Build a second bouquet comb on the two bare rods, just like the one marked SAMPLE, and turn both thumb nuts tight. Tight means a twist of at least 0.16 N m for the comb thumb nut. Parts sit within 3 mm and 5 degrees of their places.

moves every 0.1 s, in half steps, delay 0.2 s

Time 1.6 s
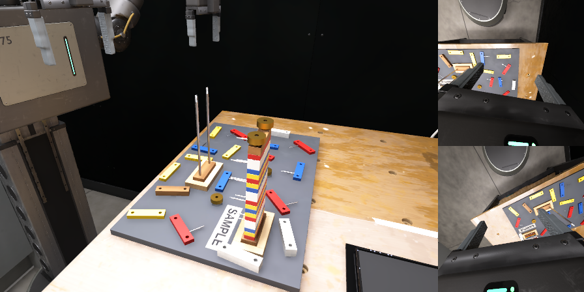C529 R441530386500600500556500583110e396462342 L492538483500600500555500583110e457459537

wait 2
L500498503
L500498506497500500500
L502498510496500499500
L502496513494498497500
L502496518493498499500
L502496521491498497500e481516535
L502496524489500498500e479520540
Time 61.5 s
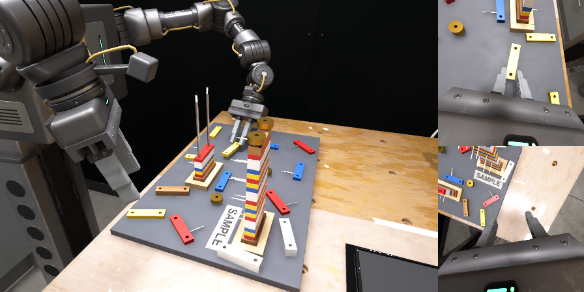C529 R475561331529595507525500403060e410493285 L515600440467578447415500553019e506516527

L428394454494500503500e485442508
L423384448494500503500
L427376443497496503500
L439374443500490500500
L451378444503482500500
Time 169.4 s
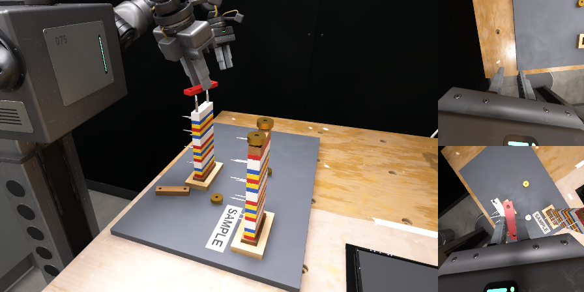C529 R492545398523592532582499442019e445469321 L509561501524595482439500421029e468493569

R463512528497468503500
R479514519
R492510509501494501500
R497506503
hold
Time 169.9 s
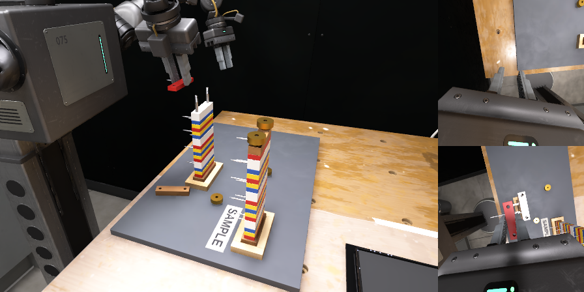C529 R483546404513593534594500465019e447469323 L509561501524595482439500421029e468492569

hold
hold
R511502502
R523502505
R534504504
R538506506
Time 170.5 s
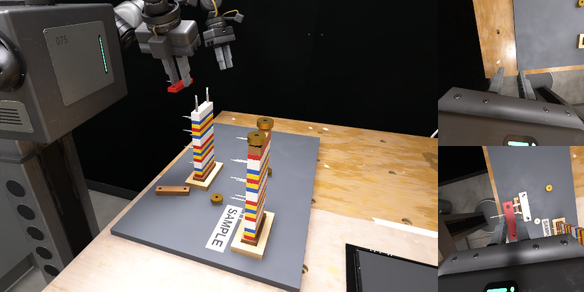C529 R485547404513593535594500465019e448470324 L509561501524595482439500421029e468492569

R538508506
R536508506500502500500
R527506503
R517506502
hold
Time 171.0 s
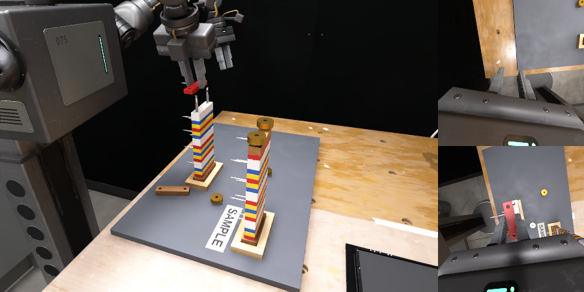C529 R493548405513593535594500465019e453472327 L509561501524595482439500421029e468492569

R500506500
R499508499
R499510499
R500508500
R500504500
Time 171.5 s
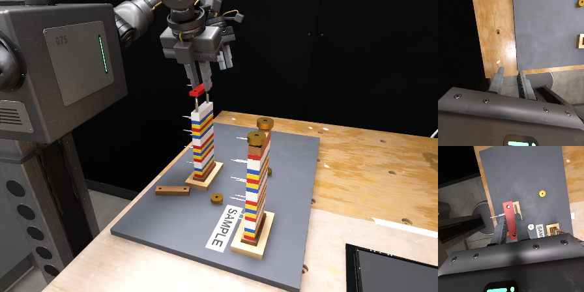C529 R494550405513593535593500464019e454473327 L509561501524595482439500421029e468492569

R500500500
hold
hold
R500528500e509506503
R500552500e519520504
R500552500
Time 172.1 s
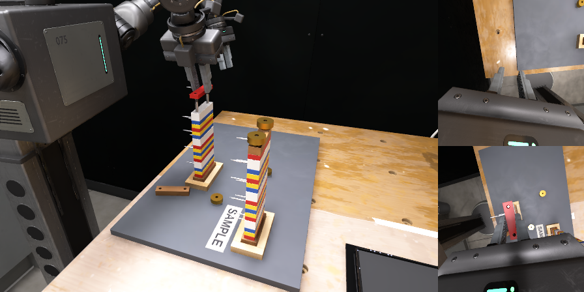C529 R494551406513593535593500464019e454473327 L509561501524595482439500421029e468492569

R500528500
hold
hold
hold
hold
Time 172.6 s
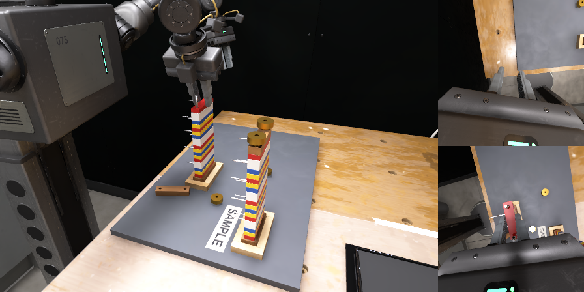C529 R494559406513593535593500464019e457476327 L509561501524596482439500421029e468493569

hold
R500500500500500500514
R499500499500500500510
hold
hold
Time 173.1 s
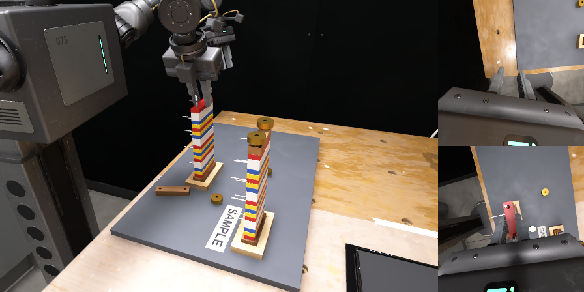C529 R494559406513593535593500464019e457476327 L509561501524596482439500421029e468493569

R500500500
hold
R500494500
R500484500
R500464500
R500442500
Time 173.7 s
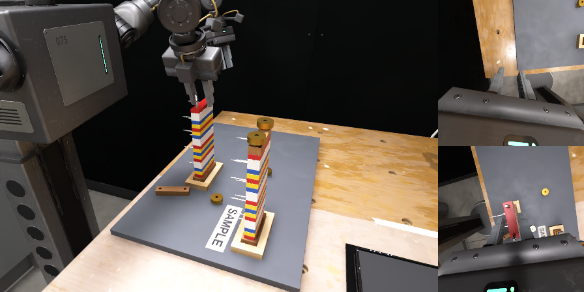C529 R494558405513593535593500464029e456476327 L509561501524596482439500421029e468493569

R494432489496510502500
R483444465489526503500
R472484439483548509500
R465540421481564512500e478484491
R462588418484574515500e503508491
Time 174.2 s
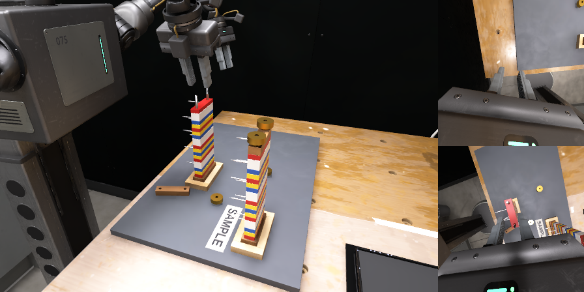C529 R492546400516595527587500451029e449468327 L509561501524595482439500421029e468493569

R462614424484578515500
R462622441488580516500
R462626459491580516500
R462628479493576516500e571560536
R466628496495570514500e577568547
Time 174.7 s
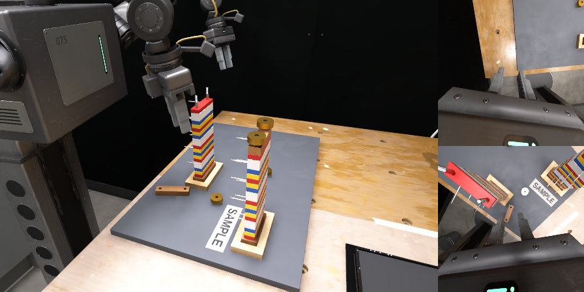C529 R483571384514599507541501409029e455475327 L509561501524596482439500421029e468493569

R472618509496556513500e574572550
R477600519499540510500e562572544
R485572522500524506500
R491548519500512503500
R495524512500504500500
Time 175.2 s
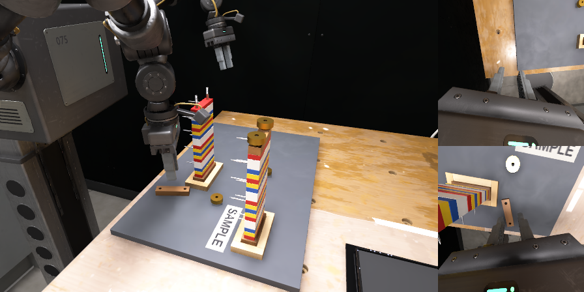C529 R477597386505600500500500400029e471491337 L509561501524596482439500421029e468493569

R499510504
hold
R500500500
hold
R500502500
R500510500
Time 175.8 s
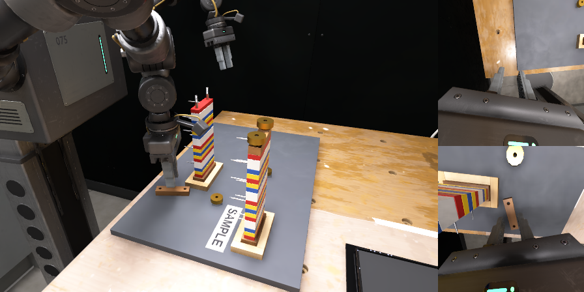C529 R476600387505600500498500400029e473494339 L509561501524595482439500421029e468493569

R500522497
R500534497
R500540497
R500532500
R500518500500502500480
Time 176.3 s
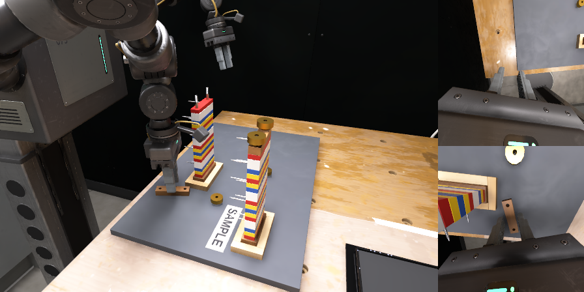C529 R476606387505600500498500400029e475499339 L509561501524595482439500421029e468493569

hold
hold
R500500500
hold
R500492500
R500480500
